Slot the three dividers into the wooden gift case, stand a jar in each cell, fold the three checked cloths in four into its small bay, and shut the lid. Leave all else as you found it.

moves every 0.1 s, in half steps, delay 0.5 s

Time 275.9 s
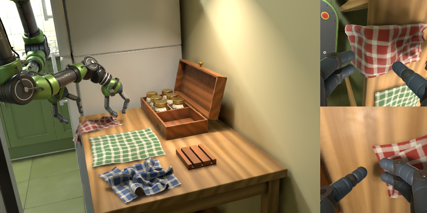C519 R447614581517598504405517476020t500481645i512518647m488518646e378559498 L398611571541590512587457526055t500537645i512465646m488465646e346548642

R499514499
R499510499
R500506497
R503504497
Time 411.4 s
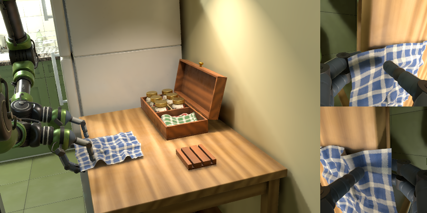C519 R429624488556581517422558477027t500478645i512522646m488521647e405550401 L415622532556581517578441523028t500523645i512478646m488478646e349548592

Ri500504501m500505501
Rm500501500
Rm500498499
Rt500501500i500499500 Lt500499500
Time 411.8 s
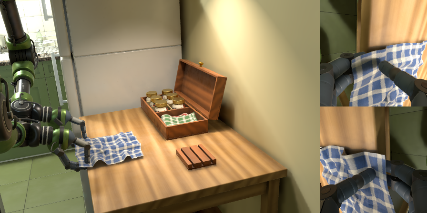C519 R429624488556581517422558477008t500489641i512514644m488514645e405550401 L415622532557581517578441523014t500515643i512484645m488484645e349548592

R497496500t500505500i500495500m500494500 L500498500t500497499i500501500m500502500
R497492500 L501496501t500488496i500508498m500509498
R497488500t500504500i500495500m500495500 L504494501t500496500i500504500m500504500
R499488499t500505500i500495500m500494500 L504494501t500498502i500503501m500504501
R500488500i500495500m500494500 L503494500t500500502i500502501m500502501
R500490500t500505500i500495500m500495500 L503496500t500501500i500499500m500500501
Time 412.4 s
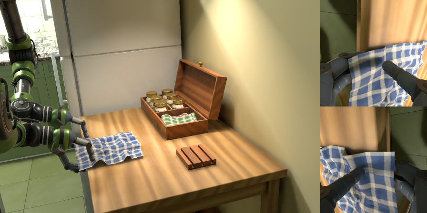C519 R429624488556581517422558477026t500478645i512521646m488521647e405550401 L415622532557581517578441523025t500522645i512480646m488479646e349548592

R501490501t500505500i500499500m500499499 Lt500491497i500507498m500507498
R501490501t500505500i500501500m500499499 Lt500496500i500504500m500504500
Rt500505500 L500498500
Rt500505500 Lt500500501i500500501m500501499
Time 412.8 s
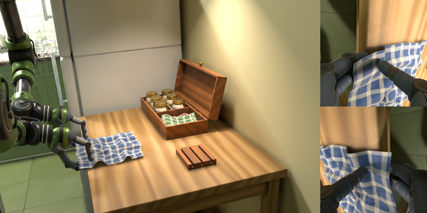C519 R429623488556581517422558477015t500484645i512515647m488515647e405549401 L415621532556581517578441523014t500516645i512484646m488484646e348547592

R499498499t500505500 Lt500489495i500508497m500510496
Rt500505500 Lt500481490i500515493m500516493
Rt500503500i500499500 Lt500477486i500519491m500519491
Rt500511494i500489496m500490496 Lt500480487i500517491m500518491
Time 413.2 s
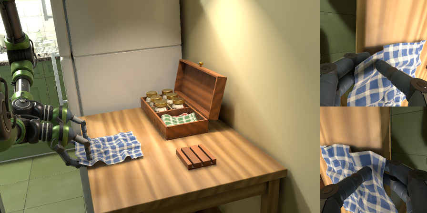C519 R429621488556581517422558477006t500490645i512513647m488513647e405549400 L416621532556581517578441523005t500511644i512488645m488489646e347547592

Rt500520487i500481492m500481492
Rt500525482i500477489m500476489 Lt500481488
Rm500478489
Rt500522484m500480490
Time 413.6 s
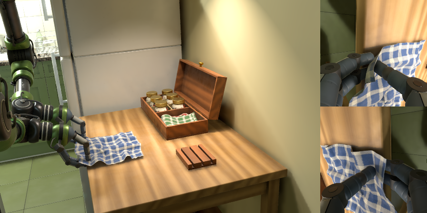C519 R429621488556581517422558477001t500496645i512514647m488513647e405549400 L416620532557581517578441523000t500505642i512493644m488495644e347547592

hold
hold
R501496501 L501496501499500501500
R504490501497500503500 L504490501499500504500
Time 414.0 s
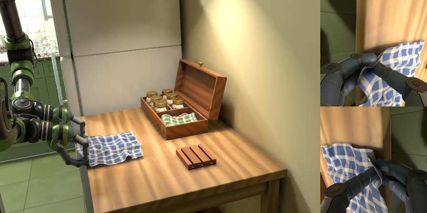C519 R429621488556581517422558477000t500501643i512510645m488509645e405549400 L416620532557581517578441523000t500503641i512495643m488496644e347547592

R511480503497500506500 L510480504497500509500
R516470504497500511500 L516472504497500511500
R520464505496500516500 L520464505495500514500
R523462505495500517500 L523462505496500516500
R526464505495500517500 L526462508495500517500
R531466508495500520500 L530466510495500520500
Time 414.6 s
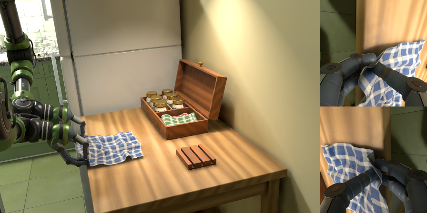C519 R429620488556581517422558477000t500501642i512509645m488508645e405549400 L416620532556581516578442523000t500503641i512495643m488496644e346547592

R537470511495500523500 L538470512493500521500
R543474514493500524500 L543474514492500523500
R545476514493500524500 L547476515492500526500
R548478514492500526500 L550476515492500526500
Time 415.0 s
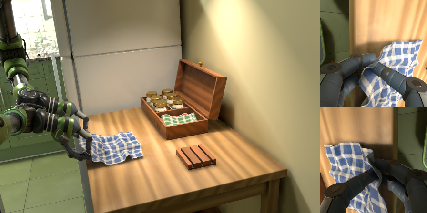C519 R432615489549586514418551476000t500501642i512509645m488508645e397548396 L419615533549586514582449524000t500503641i512495643m488496644e337546591

R548478514493500527500 L550478515492500526500
R550480515493500527500 L550480515492500526500
R550486515493500527500 L547488515490500527500
R548494514492500526500 L544494515492502528500
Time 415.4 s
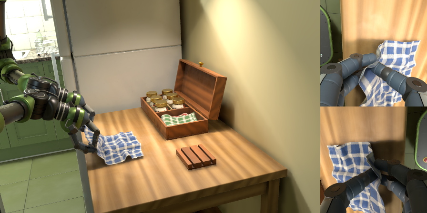C519 R437610491538592511412540474000t500501642i512509645m488508645e384548397 L424611535538592512588460526000t500503641i512495643m488496644e326546581

R547500512490500527500 L540500514492502528500
R544506512490500527500 L538506512493502527500
R544510512492500528500 L537510511493500527500
R543512514492500528500 L537512511492500528500
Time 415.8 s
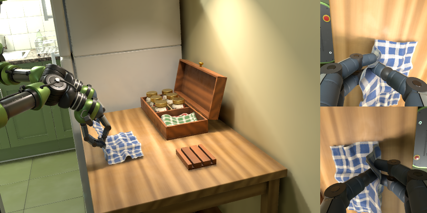C519 R445607493524597507407525473000t500501642i512509645m488508645e375552408 L432607537524597507593475528000t500503641i512496643m488496644e325550565

R541514512493500527500 L535512509492500528500
R541514512492498526500 L534512511492500526500
R537516511493500524500 L531518511493500524500
R533518510492500523500 L528520508495500523500
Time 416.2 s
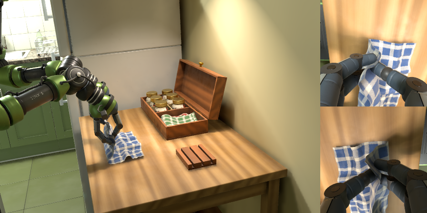C519 R452607495509600502404509472000t500501642i512509645m488507645e377556421 L438607539509600502596491528000t500503641i512496643m488496644e334555555

R527524507493500521500 L526524508493500521500
R524526507495500520500 L523526505495500520500
R523528505495500517500 L521528507495500517500
R523528505496500516500 L521528507495500517500
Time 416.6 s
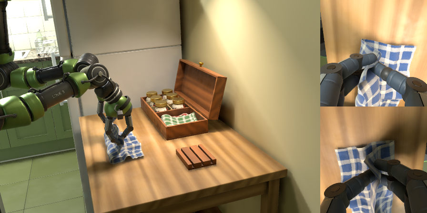C519 R459609497493600498404493472000t500501642i512509645m488507645e384559433 L444609541493600498596508528000t500503641i512496643m488496644e346558550

R521528507496500516500 L521528507496500516500
R520526505496500516500 L520524505496500516500
R514520505496500513500 L514520505497500511500
R511514503497500509500 L510514504497500509500
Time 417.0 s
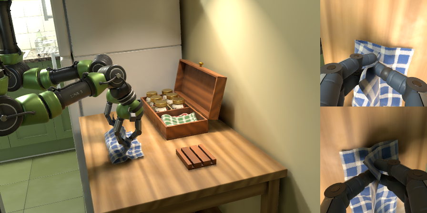C519 R464613498480598494406479472000t500501642i512509645m488507645e392560441 L449613542480598494594521527000t500503641i512496643m488496644e357560548

hold
hold
hold
R497498500500500500500
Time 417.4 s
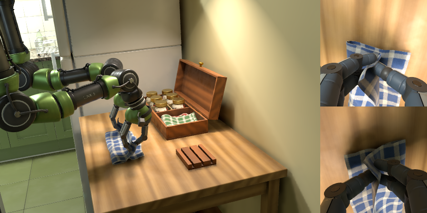C519 R468618499471595492409470473000t500501642i512509645m488507645e399559447 L452618543471595492591530527000t500503641i512496643m488496644e366560548

hold
hold
L494498497
R496500499 L487498496
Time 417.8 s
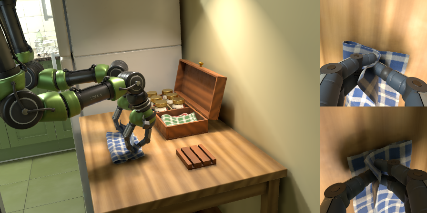C519 R469620500467594491410466473000t500501642i512509645m488507645e402559449 L453620544467594490590534526000t500503641i512496643m488496644e369559547

L480498495
R494500497t500521485 L479500493i500514493m500516492
R496498499t500513491i500486494m500487494 L483500495t500488493i500509496m500510495
Rt500496499i500498499m500499499 Lt500502501i500497501m500498501
Rt500484502i500506501m500508501 Lt500512504i500489503m500489503
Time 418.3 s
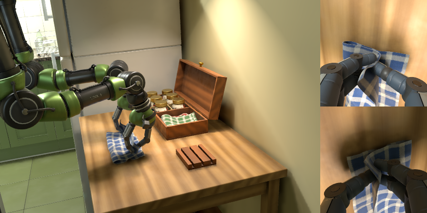C519 R469620500467594491410466473000t500501642i512509645m488507645e402559449 L453620544467594490590534526000t500503641i512496643m488496644e369559547

Rt500482503i500508502m500509502 Lt500514504i500488503m500487503
Rt500483503i500509502m500510502 Lt500514504i500490503m500488503
Rt500493502i500504501m500504501 Lt500506501i500496501m500495501
Rt500499500 Lt500501500m500499500
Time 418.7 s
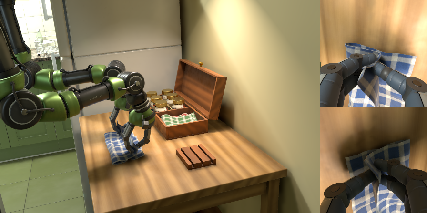C519 R468620500467594491410466473000t500500643i512509645m488507645e402559448 L451620543467594490590534526000t500503641i512496643m488496644e366560548

Rt500497500i500505500m500505500 Lt500503500i500496500m500497500
Rt500494500i500508500m500507500 Lt500507500i500492500m500493500
R499498499i500507500 L499498499i500493500
Rm500504500
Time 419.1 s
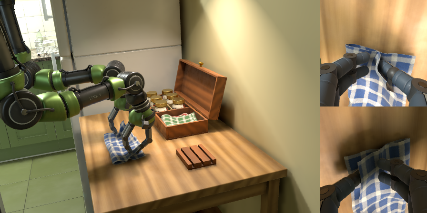C519 R468620500467594491410466473015t500483645i512515646m488515646e402559448 L450620543467594490590534526014t500516645i512485646m488485647e366560548

hold
L497498500
R497498500t500498500i500502500m500502500 Lt500501500i500498500m500498500
L497498500
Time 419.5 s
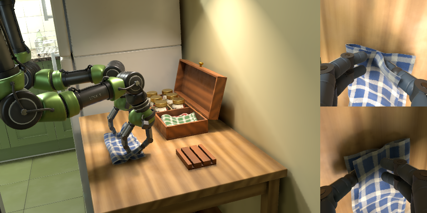C519 R468620500467594491410466473024t500479645i512520647m488520647e402559448 L450620543467594490590534526023t500521646i512481647m488481647e366560548

R497496500t500499500i500501500 Lt500501500
R503496500 L503496500
R507496501 L507496501
R516496504 L513496504
R520496505 L517496505
R524496507 L521496507
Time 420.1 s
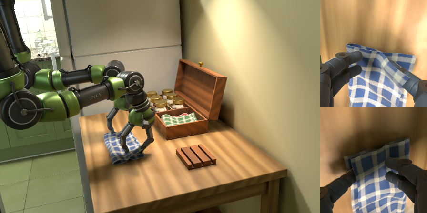C519 R468619500467594491410466473034t500474646i512525647m488525647e401559448 L450619543467594490590534526034t500526646i512475647m488475647e366560548

R526494508 L521494507
R526490508500500497500 L521494507
R523484508501500493500 L521492507500500497500
R517476505504500487500 L520484505503500491500
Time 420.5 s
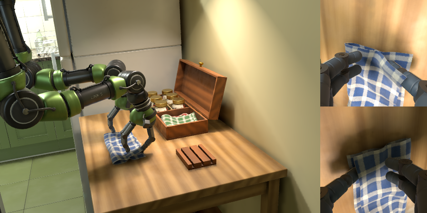C519 R470619500467594491410466473035t500474646i512525647m488525647e402559449 L452619543467594490590534526034t500526646i512475647m488475647e367560547

R513468504505500480500 L516476504505500486500
R507464501508502477500 L511468503505500480500
R503464500510504473500t500499500i500501500m500501500 L507466501505500477500
R497472500512510476500 L506468500505500474500
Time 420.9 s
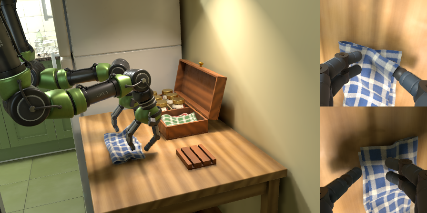C519 R474618501468594491410466474035t500474646i512525647m488525647e406558451 L455618544467594490590534526034t500526646i512475647m488475647e371559547

R493480499514516477500i500502500 L504472496504498473500
R489486497517522480500t500499500i500501500m500501500 L503478489501498470500
R486490497520526480500t500499500i500501500m500501500 L500482483498498467500
R483492497520526480500 L498486482498498467500
